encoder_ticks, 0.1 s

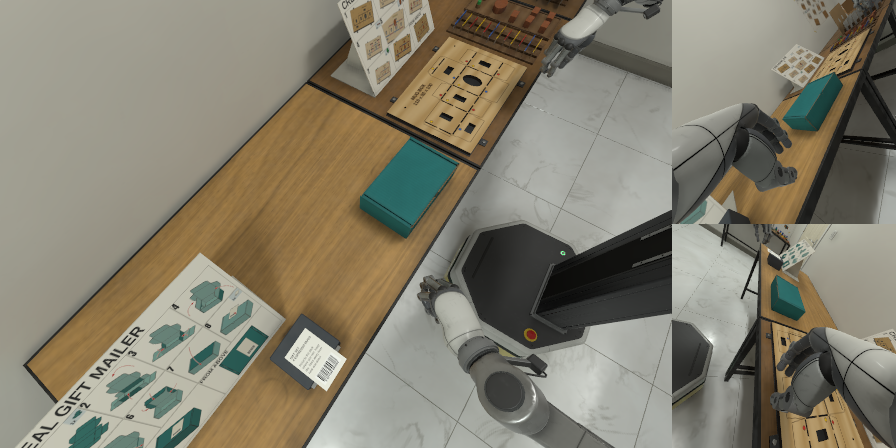R joints 39 90 -101 122 -19 -2 68, 361 -328 883, 0 0 -100, 50 87 0, 34, tips 14 25 134, 25 76 135, 7 76 135, -11 44 71. L joints -36 69 -13 105 -22 20 58, 358 462 877, 32 -13 -94, -71 62 -33, 30, tips 15 -28 134, 25 -74 135, 7 -74 135, -11 -43 71. Torso joints 834. Base. Camera 440 656 1548, 26 -32 -91, -83 -55 -4
2494,3077,904,3438,1828,2031,2822,34,14,25,134,25,76,135,7,76,135,-11,44,71,1635,2831,1906,3239,1794,2277,2704,30,15,-28,134,25,-74,135,7,-74,135,-11,-43,71,834,0,0,2048

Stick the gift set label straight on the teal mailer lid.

2497,3076,901,3437,1829,2030,2823,34,14,25,134,26,75,135,7,76,136,-11,44,71,1611,2724,1992,3165,1837,2346,2641,30,14,-27,134,25,-73,136,7,-74,136,-11,-43,71,834,0,0,2048
